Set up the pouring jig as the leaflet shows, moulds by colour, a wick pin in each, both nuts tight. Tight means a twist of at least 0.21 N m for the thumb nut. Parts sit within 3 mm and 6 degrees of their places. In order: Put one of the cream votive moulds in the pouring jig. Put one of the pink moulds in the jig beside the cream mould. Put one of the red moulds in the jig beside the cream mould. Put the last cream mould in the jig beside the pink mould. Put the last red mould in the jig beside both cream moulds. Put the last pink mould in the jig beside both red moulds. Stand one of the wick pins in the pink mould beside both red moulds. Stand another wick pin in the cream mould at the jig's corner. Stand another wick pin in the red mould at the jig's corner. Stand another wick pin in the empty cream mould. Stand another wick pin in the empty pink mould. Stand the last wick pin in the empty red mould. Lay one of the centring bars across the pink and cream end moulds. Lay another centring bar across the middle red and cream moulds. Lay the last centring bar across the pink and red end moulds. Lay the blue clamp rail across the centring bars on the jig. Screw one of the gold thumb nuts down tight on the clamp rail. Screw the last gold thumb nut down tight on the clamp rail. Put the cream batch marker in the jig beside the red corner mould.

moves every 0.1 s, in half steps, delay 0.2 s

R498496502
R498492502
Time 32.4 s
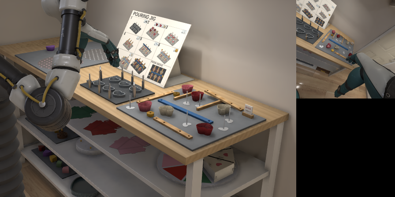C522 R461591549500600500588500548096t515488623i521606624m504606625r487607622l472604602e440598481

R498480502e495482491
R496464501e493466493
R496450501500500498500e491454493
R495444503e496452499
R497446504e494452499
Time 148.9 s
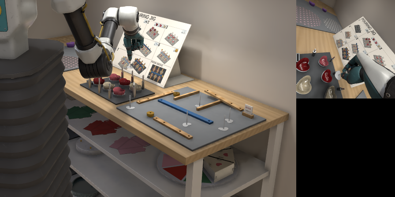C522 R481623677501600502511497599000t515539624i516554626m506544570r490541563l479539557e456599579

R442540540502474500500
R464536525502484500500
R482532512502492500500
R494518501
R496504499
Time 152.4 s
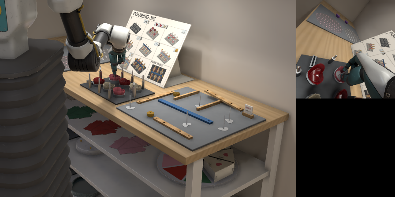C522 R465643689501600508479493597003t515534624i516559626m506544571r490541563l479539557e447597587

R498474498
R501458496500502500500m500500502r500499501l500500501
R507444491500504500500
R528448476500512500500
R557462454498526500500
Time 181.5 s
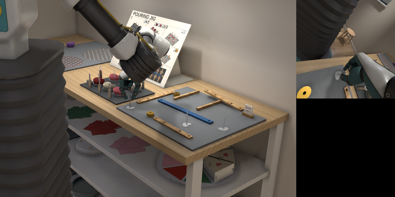C522 R485644615500600500400500508003t515534625i516560626m507544574r491540566l479539560e494586540

Rt500504499r500500499
Rm500500498r500501498l500501498
hold
Rm500500497r500500498
Rr499500498l500500499
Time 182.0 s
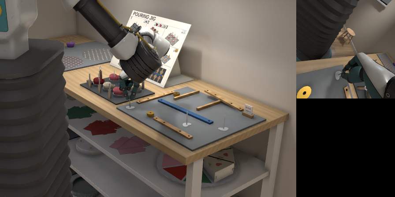C522 R485644615500600500400500508000t515539625i517554626m507544573r491540565l479539559e494586540

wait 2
R500486502
R497474504
R490464517500506500500
R479462533500512502500
R470458556500520502500
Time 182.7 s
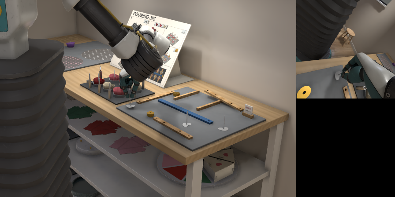C522 R485641616501600500400501508000t515539625i517554626m507544571r490540563l479540557e496585540

R461458575502526502500
R453462584502530502500
R451470586500532502500
R451482588500532500500
R453492588502532500500
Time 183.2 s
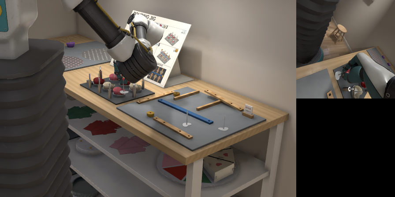C522 R478633628499600500403499524000t515539625i517554626m507544571r490540563l479540557e490590549

R453500586502532500500
R454506582502530500500
R459512571502526500500
R468516556502520500500
R481522534502514500500
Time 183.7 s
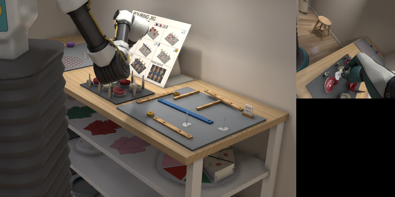C522 R466630651497600501413497550000t515539625i517554626m507544571r490540563l479540557e469599567

R490524515
R495518503
hold
hold
hold
